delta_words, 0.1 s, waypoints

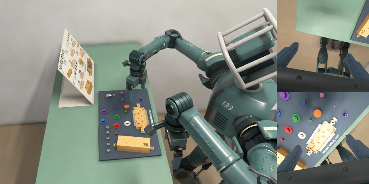R 11 890 1009, 1 100 -1, 57 0 82, 104. L 125 720 530, 0 100 0, -11 0 99, 110. Base. Camera 1047, 1 66 75, 100 -2 0

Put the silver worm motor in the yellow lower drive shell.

R left 20 away 10 cw 14 close 4 L right 0 B500500500
